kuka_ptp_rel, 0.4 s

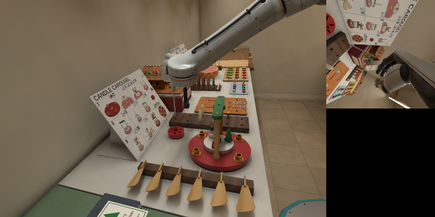R joints 5 47 75 -111 95 9, 671 -334 266, -59 -77 -24, 79 -61 -2, 19, tips 21 47 176, 33 87 178, 9 87 178, -14 57 94, -30 55 84. Torso joints 536. Base. Camera 767 499 485, 3 -91 -41, -100 1 -10

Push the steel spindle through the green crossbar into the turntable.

PTP_REL {A1 0.91, A2 12.41, A3 -13.45, A4 -9.45, A5 2.23, A6 -7.53}
GRIP(20.8)
